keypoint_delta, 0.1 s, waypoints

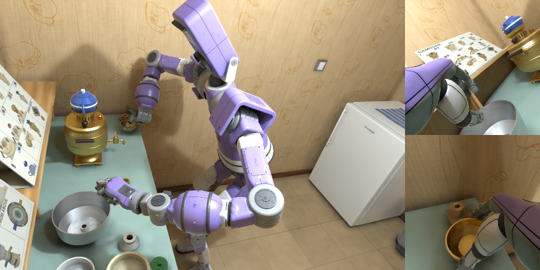R -268 871 1300, -56 82 13, 23 0 97, 96, tips 15 -11 123, 24 104 125, 6 105 125, -10 40 66. L -197 707 630, -58 77 28, 69 64 -34, 34, tips 15 -23 124, 24 -71 125, 6 -71 125, -10 -40 66. Base. Camera 909, 9 56 83, 99 -16 0

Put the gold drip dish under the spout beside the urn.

R497504502502500498502502498t500500501i500500500m500499500r500500500 L499500500499498502505504500t500500500i500500500m500499500r500500500 B500500500
